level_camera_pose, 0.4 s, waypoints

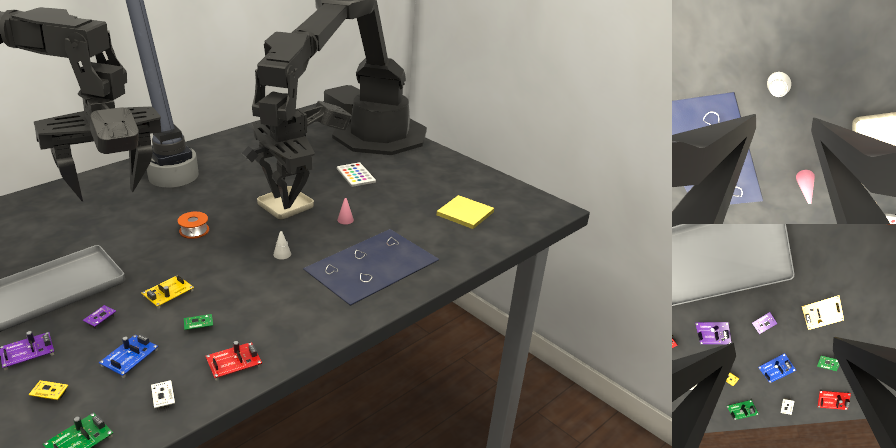R -313 432 791, -7 100 -2, 86 7 50, 66. L -86 520 925, 1 100 0, -45 0 89, 38. Camera 625, 0 53 85, 100 0 0
R422608448493600498586507550066 L479630481501600500455500589038

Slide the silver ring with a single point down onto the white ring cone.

L479629482501600500455500589037
